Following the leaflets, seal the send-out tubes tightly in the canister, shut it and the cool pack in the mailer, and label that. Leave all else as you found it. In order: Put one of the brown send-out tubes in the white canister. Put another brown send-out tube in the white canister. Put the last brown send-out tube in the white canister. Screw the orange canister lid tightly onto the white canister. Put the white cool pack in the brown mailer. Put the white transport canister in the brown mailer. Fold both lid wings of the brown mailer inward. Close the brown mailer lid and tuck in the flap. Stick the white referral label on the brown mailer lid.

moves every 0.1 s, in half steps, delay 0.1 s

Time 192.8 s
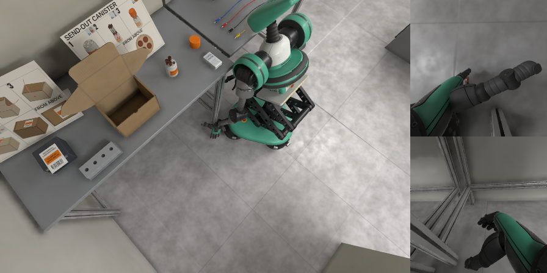C571 R566897510450575457441507580085t515497624i521596626m504597626r488597622l472597606e665806489 L530937427500573569515432572096t623493535i527354594m504347602r482353595l462376585e561807398

L507524504499504498500
L502524501
L498520499
L493514496
Re500500500 L501508502e486504526
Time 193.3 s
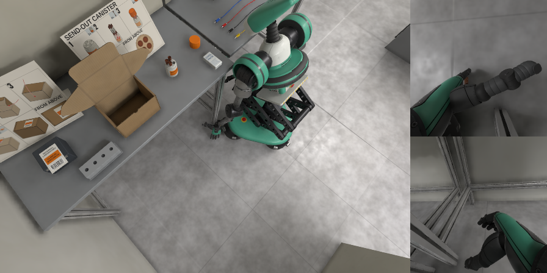C571 R566897510450575457441507580085t515497624i521596626m504597626r488597622l472597606e665806489 L531942427502573569517432572096t623493535i527354594m504347602r482353595l462376585e554809408

L506502507501500498500e494502516
L508496514503500495500
L518498514502500493500
L517498518504500493500
L517498518504500493500
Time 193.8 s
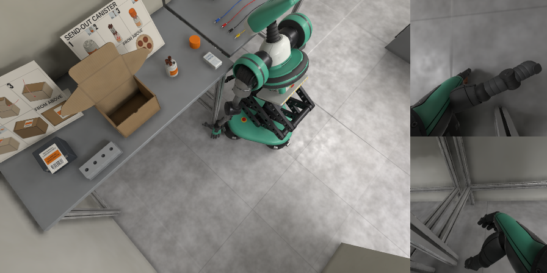C571 R566897509450575457441507580085t515497624i521596626m504597626r488597622l472597606e665806489 L532942430504572570515431571096t623493535i527354594m504347602r482353595l462376585e554809409

L513496519504500493500
L513496519504500493500
L512496515505500495500
L512498513
L506498509501500498500
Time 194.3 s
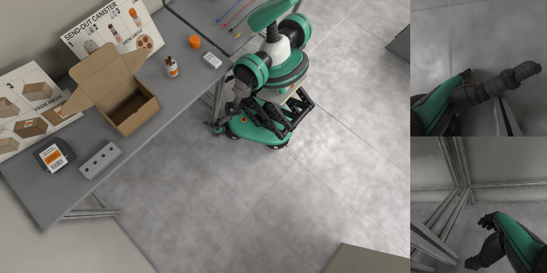C571 R566897510450575457441507580085t515497624i521596626m504597626r488597622l472597606e665806489 L536942434508569572511427568096t623493535i527354594m504347602r482353595l462376585e555809408

hold
hold
L500500500
hold
hold
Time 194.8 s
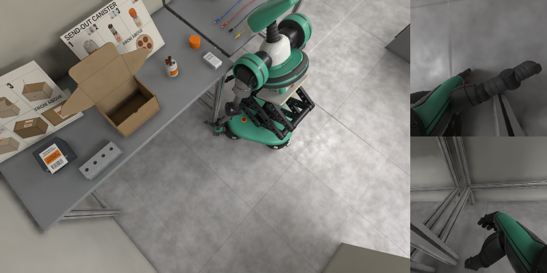C571 R566897510450575457441507580085t515497624i521596626m504597626r488597622l472597606e665806489 L537942435509568572510427568096t623493535i527354594m504347602r482353595l462376585e555809409

hold
L495492497
L494486493500498500500
L485480483501490502500
L478478479499480504500
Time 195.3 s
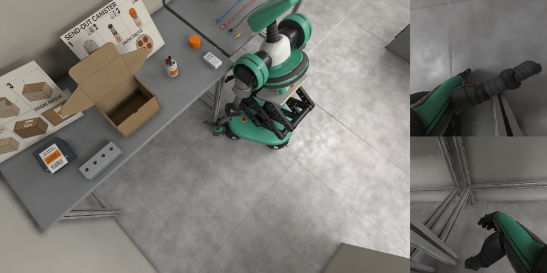C571 R566897510450575457441507580085t515497624i521596626m504597626r488597622l472597606e665806489 L536940434508568573509427568096t623493535i527354594m504347602r482353595l462376585e555808403

L467478472498470509500
L466480472499466511500
L465484470501464510500
L463484471500464508500
L468486473498468509500
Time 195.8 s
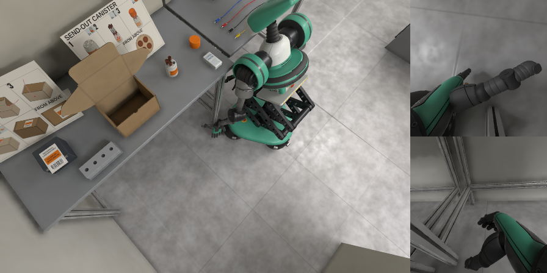C571 R566897510450575457441507580085t515497624i521596626m504597626r488597622l472597606e665806490 L528936428487569571498428569096t623493535i527354594m504347602r482353595l462376585e560806396

L473488478498474507500
L484494486500482506500
L489496491501488504500
hold
L498498499
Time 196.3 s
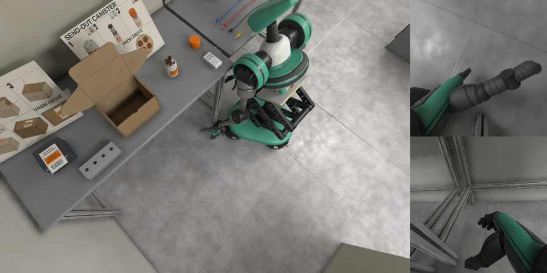C571 R566897510450575457441507580085t515497624i521596626m504597626r488597622l472597606e665806489 L521933423469568567487428568096t623493535i527354594m504347602r482353595l462376585e565806396

hold
hold
B499496500
B495486500
B491472501
B488463502
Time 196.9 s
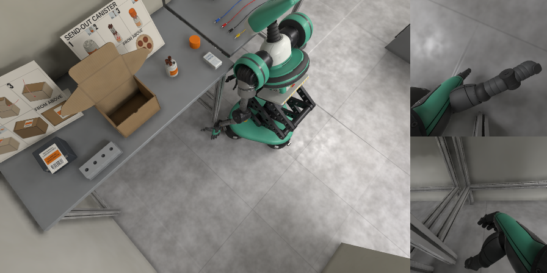C571 R571897512451576457441507580085t515497624i521596626m504597626r488597622l472597606e670806492 L526934425469568567487428568096t623493535i527354594m504347602r482353595l462376585e570806398

B488463502
B491472501
hold
hold
hold
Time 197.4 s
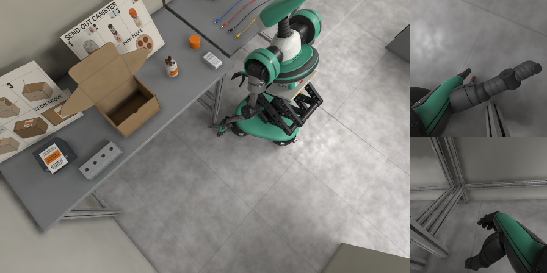C571 R581897517450575457440507580085t515497624i521596626m504597626r488597622l472597606e680806498 L537933431468568566487428568096t623493535i527354594m504347602r482353595l462376585e581806404

hold
hold
hold
hold
L498506501502494499500
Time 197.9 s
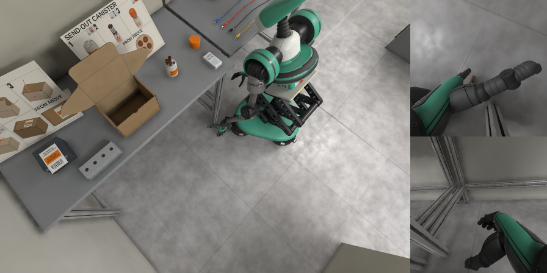C571 R581897517450575457441507580085t515497624i521596626m504597626r488597622l472597606e680806498 L537933431469568566487428568096t623493535i527354594m504347602r482353595l462376585e581806404

L495514503502488501500
L493522504505484503500
L496526509506482500500
L502526516508482500500
L496522507504482501500
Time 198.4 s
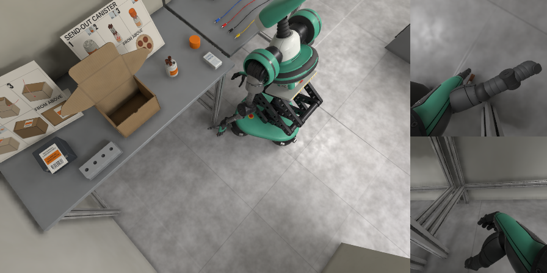C571 R581897517451575457441507580085t515497624i521596626m504597626r488597622l472597606e680806498 L535938433460564565479424562096t623493535i527354594m504347602r482353595l462376585e574808411

L493516498501486502500e452504546
L486508495501492502500e458502543
L482502501501500502500e472502533
L486500508500506500500e485502523
L494502516498512501500e493502519
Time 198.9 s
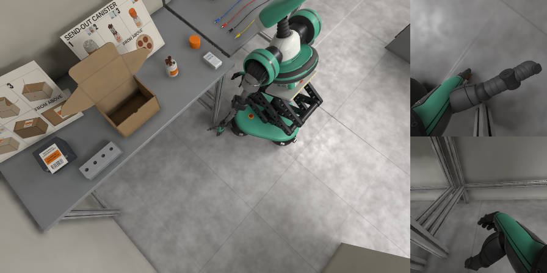C571 R581897517450575457441507580085t515497624i521596626m504597626r488597622l472597606e680806498 L532940433455563564477423560096t623493535i527354594m504347602r482353595l462376585e565809420

L496500518498516501500e493502519
L496500518498516501500
L495498518501516502500m501501501
L499498519501516502500
L500498516500514500500
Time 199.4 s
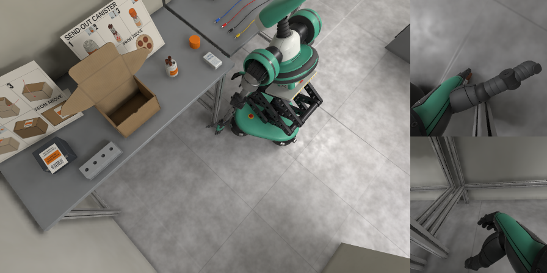C571 R581897517450575457441507580085t515497624i521596626m504597626r488597622l472597606e680806498 L531940437463563569487423563096t623493535i527354594m504347602r482353595l462376585e564809424

L500500508500508500500
L499500504500504500500
hold
hold
hold
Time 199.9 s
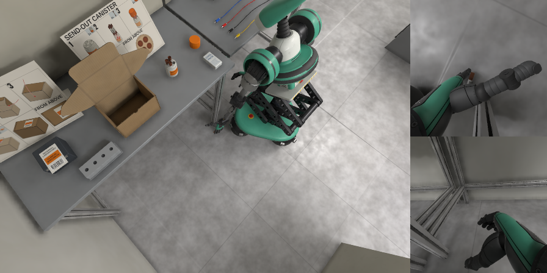C571 R581897517450575457441507580085t515497624i521596626m504597626r488597622l472597606e680806498 L531940439466563570489424564096t623493535i527354594m505347602r482353595l462376585e563809424

hold
hold
hold
hold
hold
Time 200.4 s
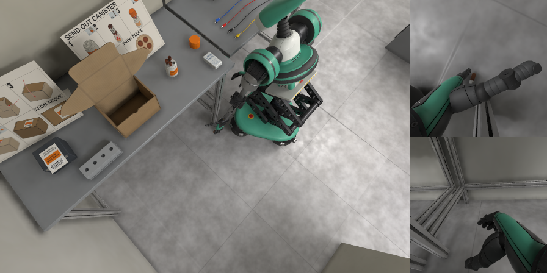C571 R581897517450575457441507580085t515497624i521596626m504597626r488597622l472597606e680806498 L531940439466563570489424564096t623493535i527354594m505347602r482353595l462376585e563809424

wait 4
L524502504501496496500e513500472
L522494504503492497500
L492480500504488501500
L467466494505486505500m497499499e547492427
L469462494505484505500
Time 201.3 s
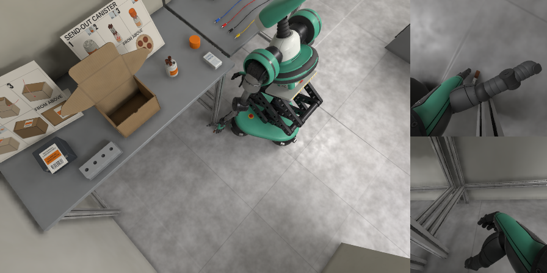C571 R581897517450575457441507580085t515497624i521596626m504597626r488597622l472597606e680806498 L531937439462562569484423561096t623493535i527354594m505347602r482353595l462376585e569808413

L484472502507480504500m499500500
L482482519511476503500m501500500
L482490534515470502500
L480492541515468500500
L482492540513470501500
